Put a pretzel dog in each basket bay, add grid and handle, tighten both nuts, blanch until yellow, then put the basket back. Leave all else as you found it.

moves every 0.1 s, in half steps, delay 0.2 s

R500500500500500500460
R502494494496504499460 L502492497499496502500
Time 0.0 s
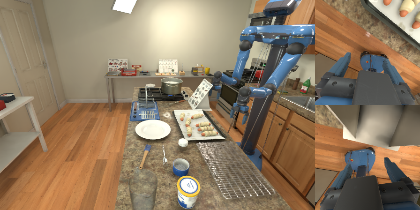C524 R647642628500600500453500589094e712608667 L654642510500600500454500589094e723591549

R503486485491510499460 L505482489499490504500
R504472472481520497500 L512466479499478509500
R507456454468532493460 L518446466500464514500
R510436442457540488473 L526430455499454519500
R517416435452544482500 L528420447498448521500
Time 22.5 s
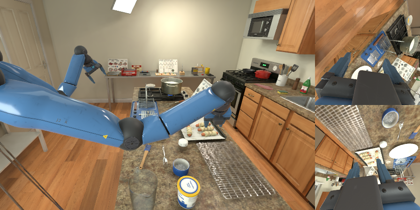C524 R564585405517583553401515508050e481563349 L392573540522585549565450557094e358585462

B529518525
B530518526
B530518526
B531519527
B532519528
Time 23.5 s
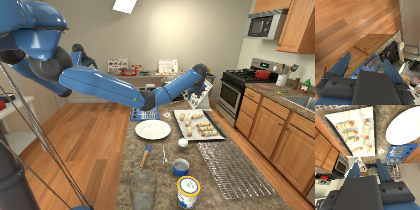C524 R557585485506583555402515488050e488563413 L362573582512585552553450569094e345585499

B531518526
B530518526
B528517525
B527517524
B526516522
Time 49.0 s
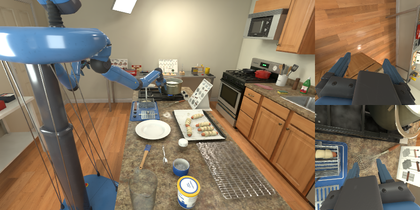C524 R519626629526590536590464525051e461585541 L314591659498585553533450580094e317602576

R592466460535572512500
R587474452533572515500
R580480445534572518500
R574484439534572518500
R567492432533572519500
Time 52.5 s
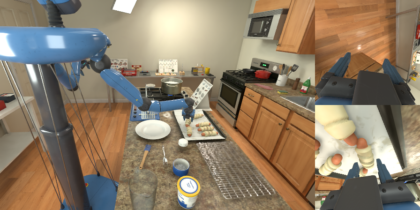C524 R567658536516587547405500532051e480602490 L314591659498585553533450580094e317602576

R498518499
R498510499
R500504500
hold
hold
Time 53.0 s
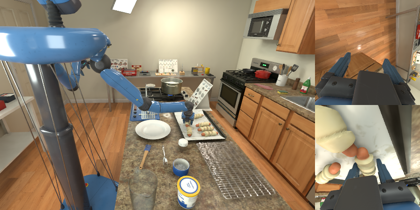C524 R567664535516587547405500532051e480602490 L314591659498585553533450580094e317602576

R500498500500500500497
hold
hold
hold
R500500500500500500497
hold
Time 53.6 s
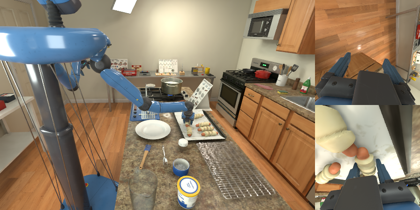C524 R567664535516587547405500532048e480602490 L314591659498585553533450580094e317602576

R500498500500500500497
hold
R500500500500500500497
hold
R498498499500500500497
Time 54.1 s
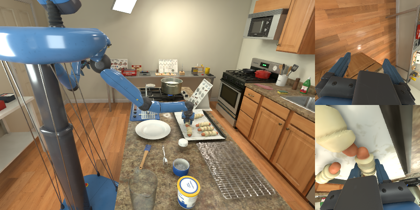C524 R567664535516587547405500532040e481602490 L314591659498585553533450580094e317602576

hold
R500500500
hold
hold
R500500500500500500497
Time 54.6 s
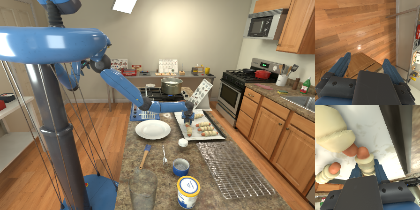C524 R567664535516587547405500532038e481602490 L314591659498585553533450580094e317602576

R500500500500500500496
hold
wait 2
R498482499
R500464500
R497444508499494497500
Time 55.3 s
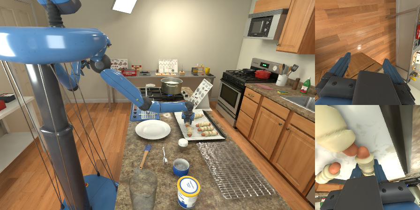C524 R567663535516587547405500532035e481602490 L314591659498585553533450580094e317602576

R490432522497486493500
R481440550494470487500
R472454578491454482500
R464460589488446478500
R462460590489444476500
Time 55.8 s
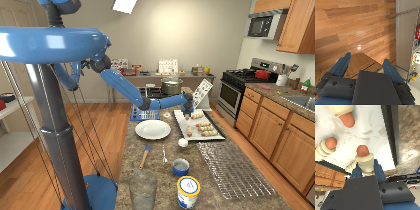C524 R564648543515587547402508515035e479603493 L314591659498584553533450580094e317602576

R457458589492444476500
R452458586492444476500
R447460583492444476500
R446458582492444476500
R441458581492446476500
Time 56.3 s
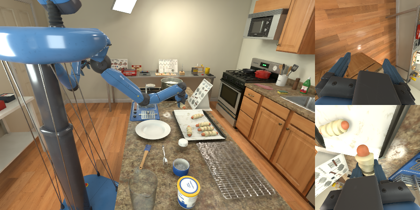C524 R553638568511589545413530462035e477600505 L314591659498585553533450580094e317602576

R438458579492446476500
R436462575492444476500
R432462573492442476500
R426466568492440473500
R423470564491436470500
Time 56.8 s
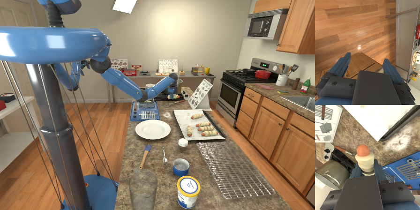C524 R536627591509590542454541421035e472598517 L314591659498585553533450580094e317602576

R420476559489432469500
R420480555488430468500
R422486549485428468500
R425492541485428468500
R429498534485428468500
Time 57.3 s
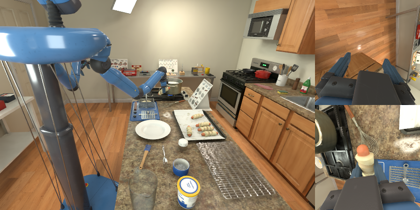C524 R514620608510592538524535409034e463597527 L314591659498585553533450580094e317602576

R432502529483428467500
R436506524482428469500
R440510518482428469500
R443514513479428469500
R447516511477430470500
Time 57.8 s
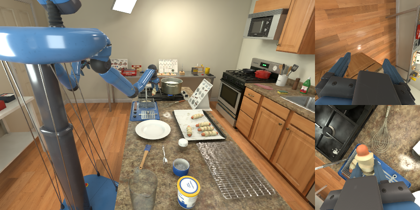C524 R495621617514594531584505446034e453598534 L314591659498585553533450580094e317602576

R450520507477430470500
R453522502476428472497
R457522500473428472496
R461522498471430471509
R465524496470430473500
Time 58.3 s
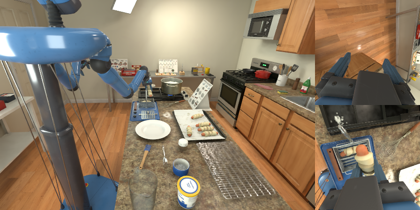C524 R481626619523595522595474514034e443600536 L314591659498585553533450580094e317602576

R467526492469430474497
R471526490469432474500
R471526490466432475500
R472526488463432476500
R474524488462432477500
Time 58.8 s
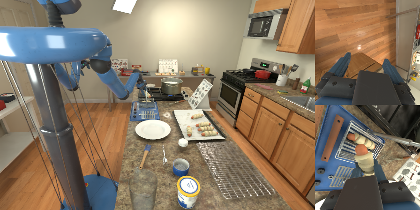C524 R472634617535593513556468577034e435603535 L314591659498585553533450580094e317602576

R476520489463436480500
R478518490465444481500
R484512492474458485500
R490506493484474492500
R495502497492488497500
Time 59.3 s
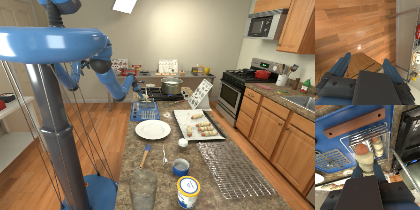C524 R465640615548588506497495600032e428605534 L314591659498585553533450580094e317602576

hold
hold
R509506501
R522516503
R535528504
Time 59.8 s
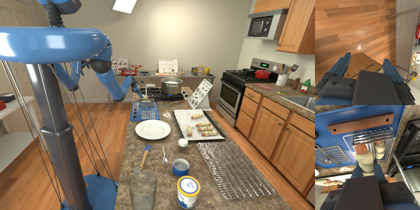C524 R464641614549587506489500599032e427606533 L314591659498585553533450580094e317602576

R542536506
R535538504501498498500
R525534502
R513528502
R506520502
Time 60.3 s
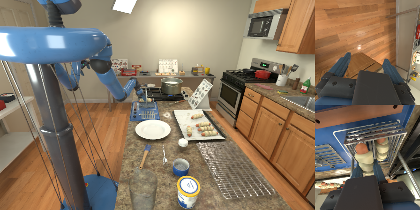C524 R474650615550586506488500599031e430605534 L314591659498585553533450580094e317602576

R503512499
hold
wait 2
R499498502500500500505
R499498504500500500509
R499498504
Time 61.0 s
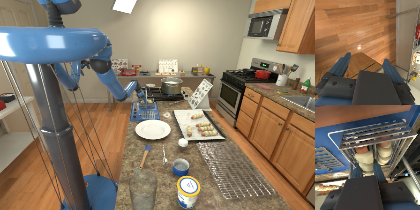C524 R475654616550586506488500599031e431605533 L314591659498585553533450580094e317602576

hold
hold
R498496499
R498482499
R500466500502502501506
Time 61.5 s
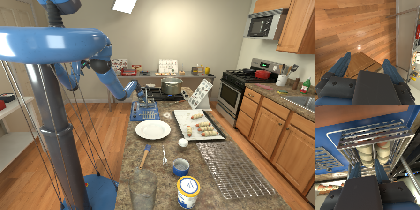C524 R475654617550586506488500599040e431604534 L314591659498585553533450580094e317602576

R495446504509510508500
R488432507519522518500
R481436514532536528500
R473446518539546538500
R471440522541548547500
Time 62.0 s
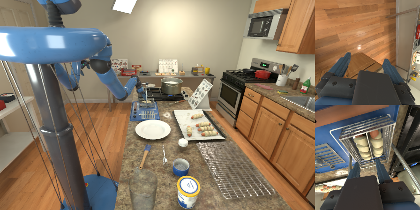C524 R474643617545589509497491600046e432604535 L314591659498585553533450580094e317602576

R479430524540540548500
R509422526538512537500
R540420522534482521500
R567434516526460498500
R580458503519452482500
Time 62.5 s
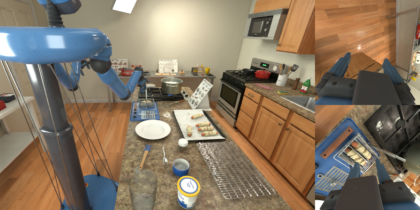C524 R469624624515593534538463585046e439603535 L314591659498585553533450580094e317602576

R579490478514470486500
R567520453508494498500
R546542432504520512500
R526558418501538524500
R509566415498550532500
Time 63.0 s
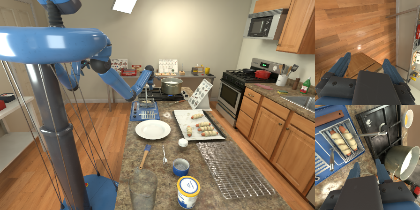C524 R489617621508585552512448584046e450604528 L314591659498585553533450580094e317602576

R497568414496556538500
R487568415493560539500
R481566413492562540500
R474560413492564540500
R470556412491566539500
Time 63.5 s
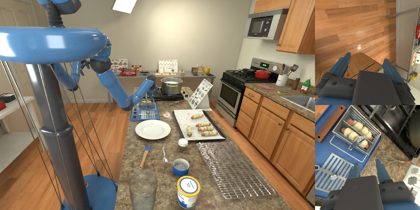C524 R491635597505588547564461567046e445616511 L314591659498585553533450580094e317602576

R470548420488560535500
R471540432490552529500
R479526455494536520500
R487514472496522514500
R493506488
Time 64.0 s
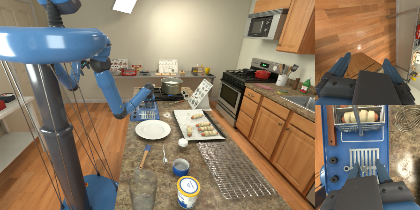C524 R483649575498592539598494519046e436623495 L314591659498585553533450580094e317602576

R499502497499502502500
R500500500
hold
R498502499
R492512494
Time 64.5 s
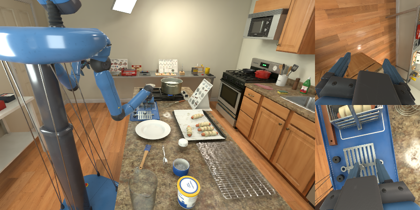C524 R481651571496593538600500509046e434623492 L314591659498585553533450580094e317602576

R486526493
R486534493
R487538494
R493536496
R495544497
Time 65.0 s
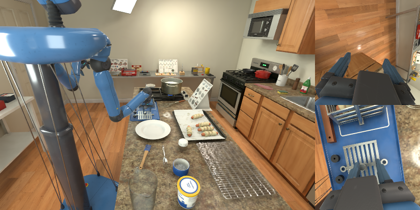C524 R479657570496592538600500509046e431624489 L314591659498585553533450580094e317602576

R497546498
hold
R497546498493498500500
hold
hold
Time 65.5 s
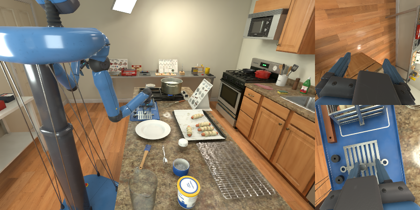C524 R479657570496592540600501509045e431624489 L313591658498584554533450580094e317602576

R495532497
R495516497
R495498497
R494482498
R484480499
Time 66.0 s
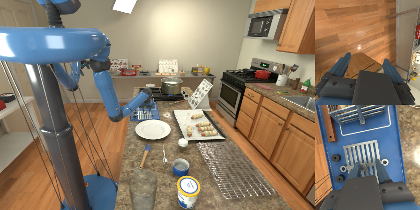C524 R478657570495593538600501510046e431624489 L314591659498585553533450580094e317602576

R474494495
R479516496
R494534498
R502538501
R502530501
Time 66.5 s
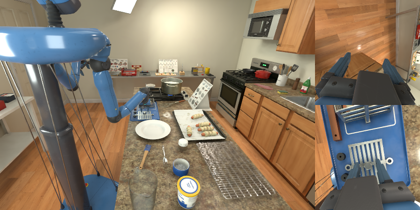C524 R474657569496593537600500510046e429625487 L314591659498584553533450580094e317602576

R500518500
hold
hold
hold
R501500498500500500460
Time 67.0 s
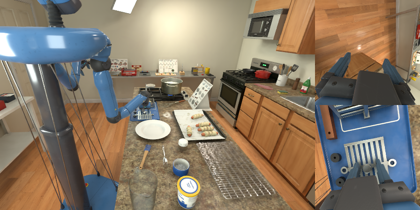C524 R474662569496593537600500510046e428625486 L314591659498585553533450580094e317602576

R500500500500500500460
R500500500500500500460
hold
hold
hold
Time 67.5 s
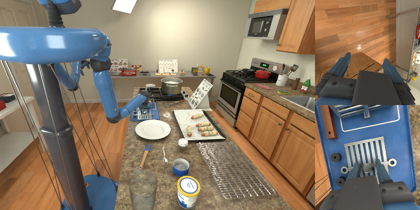C524 R474662569496593537600500510046e428625486 L314591659498585553533450580094e317602576

hold
R500500500500500500469
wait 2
R500498500
R500484500
R503466502500502500500
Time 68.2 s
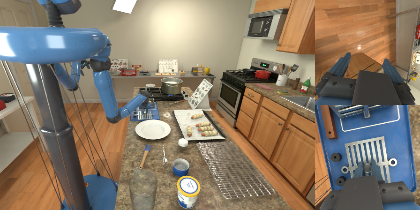C524 R474662569496593537600500510023e428625486 L314591659498585553533450580094e317602576

R516448508498510499500
R531436516495520497500
R550434529492534494500
R570440539491546492500
R575438543494554491500
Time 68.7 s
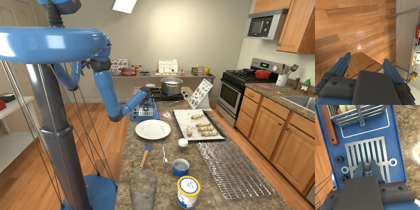C524 R477652571500593536600499502023e431624490 L314591659498585553533450580094e317602576

R572430541497556491500
R566422534501556488500
R560418533502556487500
R552414534505556489500
R545410537508556491500
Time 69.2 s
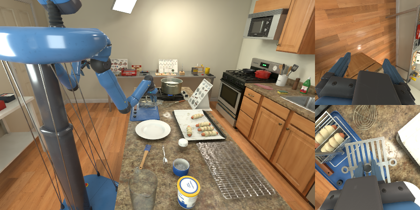C524 R497634582524594525588490453023e443617509 L314591659498585553534450580094e317602576

R533410541511558491500
R519410547513560492500
R497418558513556494500
R474432567514550497500
R451456570514540500500
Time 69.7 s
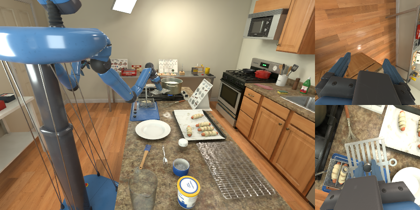C524 R508610593542590513548490413023e450603529 L314591659498585553533450580094e317602576

R432478570511528505500
R422500563507518507500
R416516557503510509500
R416524550501504510500
R419526542499502509500
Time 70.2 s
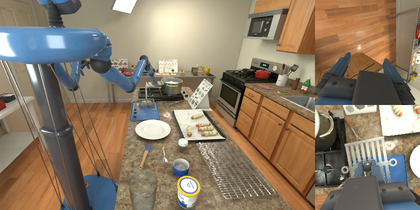C524 R494600612544590506515499401023e445590544 L314591659498585553533450580094e317602576

R438520528500502507500
R460512517499502504500
R481504507
hold
hold
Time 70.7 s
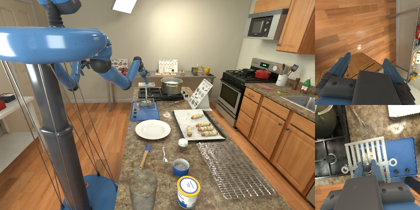C524 R476606622538592504512500401023e437587549 L314591659498585553533450580094e317602576

hold
hold
hold
hold
hold
R499506497
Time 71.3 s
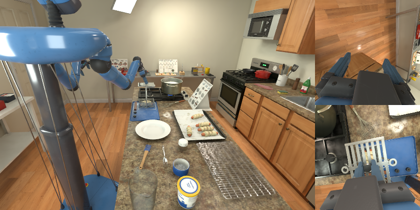C524 R475606622538593504512500401023e437587550 L314591659498585553533450580094e317602576

R499518497502500501500
R501524498
R501528498
R498528499
R498528499
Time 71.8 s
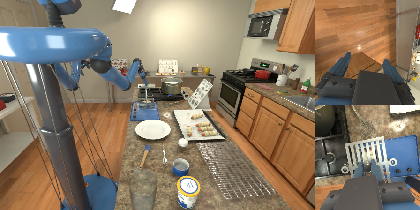C524 R475611622537593505512500401023e437588548 L314591659498585553533450580094e317602576

R498524499
R499520497
R498510499
hold
hold
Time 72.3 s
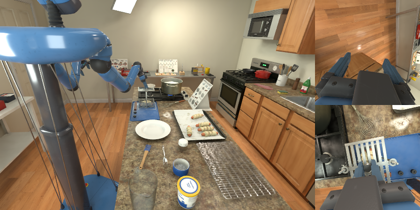C524 R475618622537593505512500401023e436591546 L314591659498585553533450580094e317602576

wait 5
R498512499
R498530499
R498550499
R498566499
R498574499
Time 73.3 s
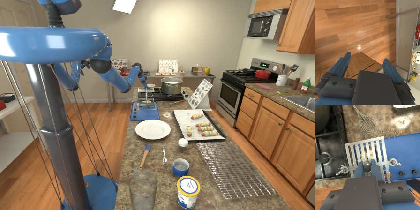C524 R475622622537593505512500401023e436592545 L314591659498585553533450580094e317602576

R498574499
R498566499
R498554499
R498536499
R498522499
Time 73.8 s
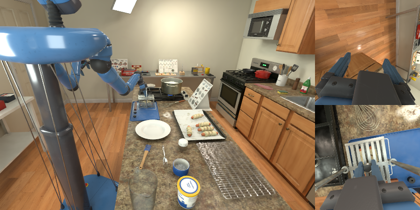C524 R475641622537593505512500401023e435596542 L314591659498585553533450580094e317602576

R498512499
R498510499
hold
hold
hold
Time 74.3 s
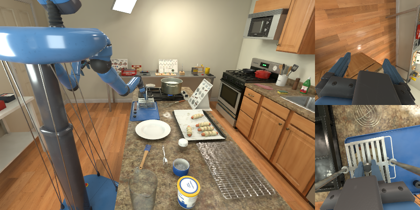C524 R475649622537593505512500401023e435597541 L314591659498585553533450580094e317602576

R500498500500500500519
hold
hold
hold
hold
hold
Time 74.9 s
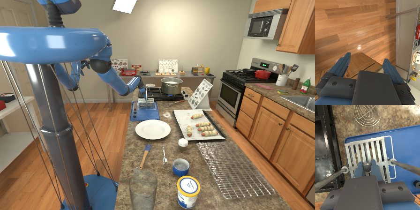C524 R475649622537593505512500401023e435597541 L314591659498585553533450580094e317602576

hold
hold
hold
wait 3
R501500498
hold
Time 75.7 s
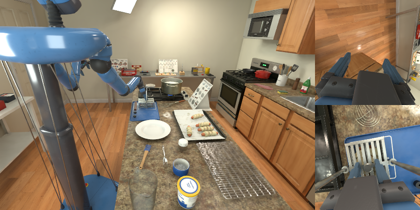C524 R475649622537593505512500401042e435597541 L314591659498585553533450580094e317602576

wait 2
R500494500 L500494500
R500482500e501480503 L500482500e500482500
R500466500e501462503 L500466500e499466497
R498452499e499454502 L499454497e500456500
R499448497e500456500 L499448497e499454504
R499450497e500456500 L499448497e499454504
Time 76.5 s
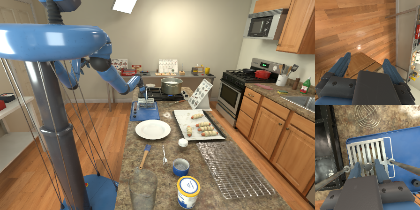C524 R475645622537593505512500401042e435593542 L314587660498584553533450580094e317598576

R501458498e500456500 L500456500e500458500
R500468500e500456500 L500468500e502464494
R500484500e499474502 L500484500
hold
hold
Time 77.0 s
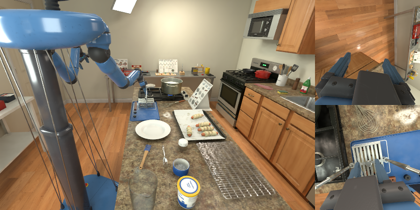C524 R475632622537593505512500401042e435581541 L314574659498585553533450580094e317586576

hold
hold
R496498499500490500488
R488500497501478498500
R476504496502460497500
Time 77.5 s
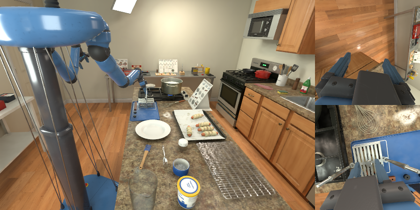C524 R475632622537593505512500401042e435580541 L314574659498585553533450580094e317585576

R469506496504442498500
R462506496504430498500
R458506494505424496500
R454508493505424496500
R454508493503424495500
